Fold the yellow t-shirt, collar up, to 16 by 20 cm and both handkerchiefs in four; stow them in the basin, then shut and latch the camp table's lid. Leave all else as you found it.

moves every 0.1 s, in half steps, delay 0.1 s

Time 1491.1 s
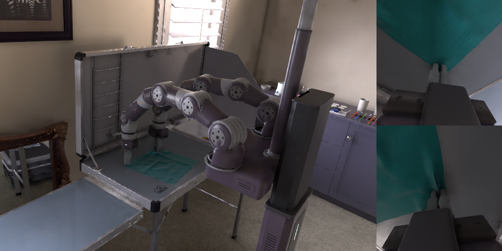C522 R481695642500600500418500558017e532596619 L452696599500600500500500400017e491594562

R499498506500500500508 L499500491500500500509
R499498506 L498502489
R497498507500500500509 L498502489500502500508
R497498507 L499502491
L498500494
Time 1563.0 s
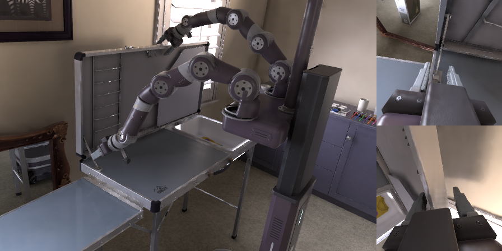C522 R473576712442571541442429541064e562523649 L421681586439567543558500582042e490582551

hold
R503498498500500500497 L496502501
L491506504500500500497
L486510507
R503498501501500502494 L481510511500500500497
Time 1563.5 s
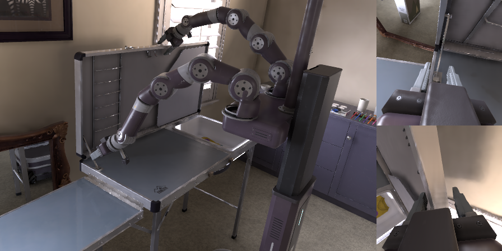C522 R473576712443571541442429541061e562523649 L419682587439567543558500582039e489585551

L481512511
R503498498498500501496 L481514511500498500493
R503498498 L482516510
R503498501500500500497 L485514510500500500496
L488512508
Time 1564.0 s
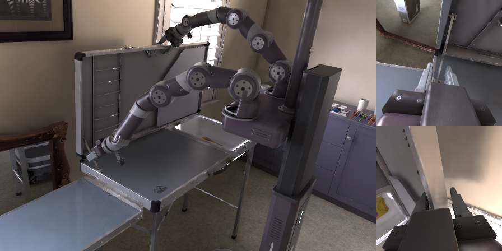C522 R473576712442571541442429541048e562523649 L413687590440567543558500582027e489593553

L492508506
L498504504
hold
L503496501
hold
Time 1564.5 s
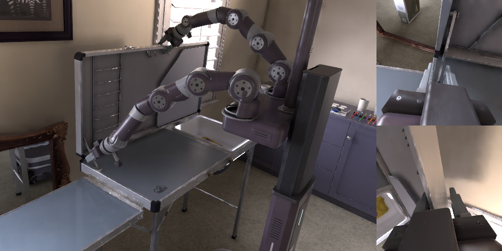C522 R473576712442571541442429541048e562523649 L411689591440567543558500582027e489596553

L502496499498500501497
hold
L504496499500500500497
hold
L503498501500500500497
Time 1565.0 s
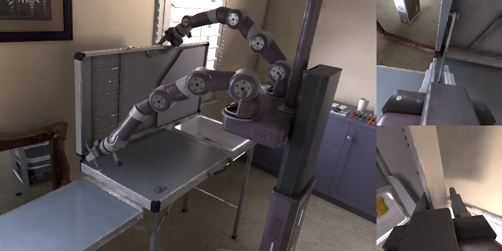C522 R473576712442571541442429541048e562523649 L411689591440567543558500582021e489596553

L503498501
L504496499500500500497
L504496499
L503498501501500502497
hold
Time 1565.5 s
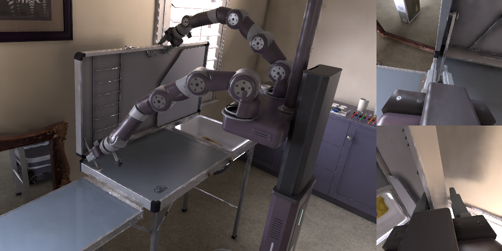C522 R473576712442571541442429541048e562523649 L411689591440567543558500582012e489596553

L503496498500500500497
hold
L502496499500500500497
hold
L501496497
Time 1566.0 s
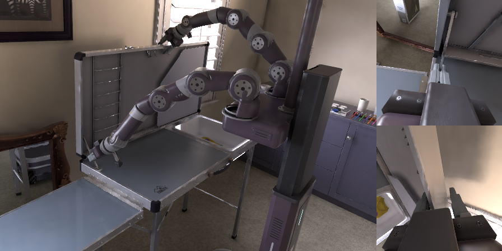C522 R473576712442571541443429541048e562523649 L412689592440567543558500581004e489596553

hold
R503498498
L501496497500498500507
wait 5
L502494496499498498500
L507492495497498495500
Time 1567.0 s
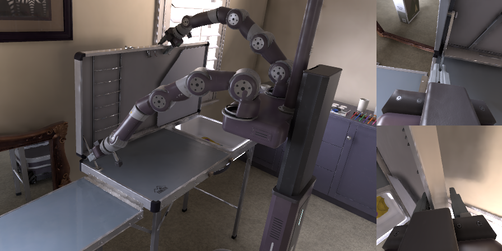C522 R473576712442571541442429541048e562523649 L412689591440568543558500581004e489596553

L508490494495498493500
L508488494495498493500
L508488494494498492500
L507488495494498492500
L507488495495498493500
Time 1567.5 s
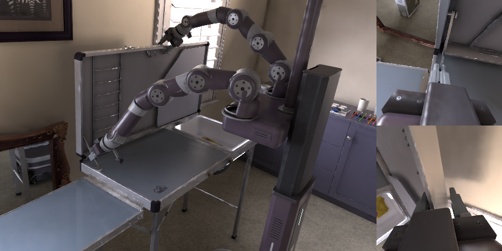C522 R473576712442571541442429541048e562523649 L414687590446574539558500581004e487589555

L505488497495498493500
L505486497494498492500
L505486497494498492500
L505486497495498493500
L505486497497498495500
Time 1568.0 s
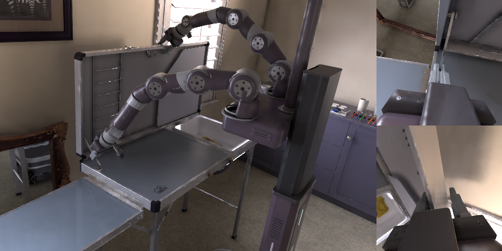C522 R473576712442571541442429541048e562523649 L415686589452581534558500581004e484583556

L503486498498498497500
L501488497499498498500
hold
hold
hold
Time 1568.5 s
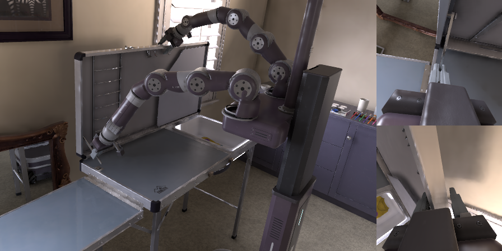C522 R473576712442571541442429541048e562523649 L416685589455583532558500581004e484582556

R505498497 L498492501501498502508
R508498494
R510498493
R513500494501500502500 L500492500
R513498494
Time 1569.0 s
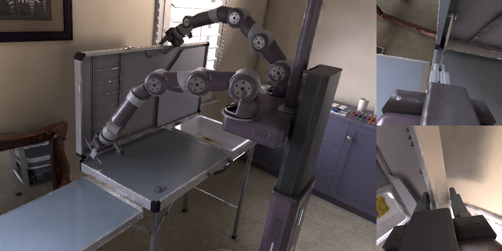C522 R474576711442570541443429540048e564521648 L416684589455583532558500581004e484582556

R514498493 L503492501503498501500
R513500491
R513500491
R514500493500500500500 L503492501502498503500
R513500494501500502500 L504494499
